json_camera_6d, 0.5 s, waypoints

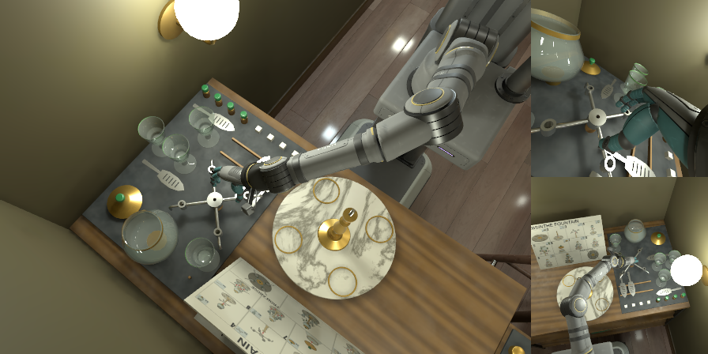R -97 34 963, -19 50 84, -77 -61 19, 60, tips 12 3 104, 20 76 105, 5 76 105. Base. Camera 1044, 0 -34 -94
{"arm": {"position": [-0.097, 0.034, 0.963], "rotation": [-0.607, 0.613, -0.505, -0.771, -0.607, 0.190], "gripper": 0.060, "thumb": [0.012, 0.003, 0.104], "index": [0.020, 0.076, 0.105], "middle": [0.005, 0.076, 0.105]}, "base": [0.000, 0.000, 0.000]}

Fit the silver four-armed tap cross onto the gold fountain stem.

{"arm": {"position": [-0.121, 0.035, 0.980], "rotation": [-0.589, 0.631, -0.504, -0.792, -0.573, 0.208], "gripper": 0.060, "thumb": [0.012, 0.003, 0.104], "index": [0.020, 0.076, 0.105], "middle": [0.005, 0.076, 0.105]}, "base": [0.000, 0.000, 0.000]}
